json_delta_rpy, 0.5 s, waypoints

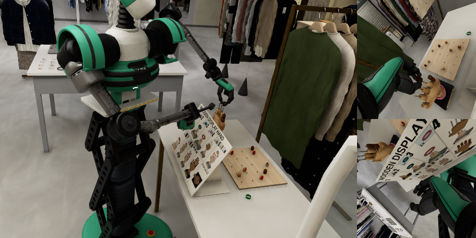R 99 292 260, -88 46 -12, 22 18 -96, 28, tips 15 25 124, 21 69 125, 4 68 125, -12 69 122, -28 71 109. L 146 567 273, 6 2 -100, -92 -39 -6, 9, tips 14 -34 124, 24 -58 125, 6 -58 125, -10 -43 56, -22 -42 51. Base. Camera 909 -697 937, -57 67 -48, 72 69 10

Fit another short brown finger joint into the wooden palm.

{"right": {"position": {"x": 0.0, "y": -0.3, "z": -0.3}, "thumb": {"thumb_x": 0.1, "thumb_y": -0.2, "thumb_z": 0.0}, "middle": {"middle_x": 0.0, "middle_y": 0.2, "middle_z": 0.4}, "ring": {"ring_x": 0.0, "ring_y": -0.1, "ring_z": 0.0}, "little": {"little_x": 0.1, "little_y": 0.4, "little_z": 0.0}}, "left": {"position": {"x": -0.8, "y": 2.0, "z": -12.0}, "rotation": {"roll": -0.9, "pitch": 0.8, "yaw": 0.0}, "grip": 0.00, "thumb": {"thumb_x": 1.3, "thumb_y": -9.2, "thumb_z": -2.9}, "index": {"index_x": -1.2, "index_y": 5.4, "index_z": -1.8}, "middle": {"middle_x": 0.6, "middle_y": 3.4, "middle_z": -2.4}, "ring": {"ring_x": -0.1, "ring_y": -0.4, "ring_z": 0.0}, "little": {"little_x": 0.4, "little_y": 0.0, "little_z": -0.1}}}
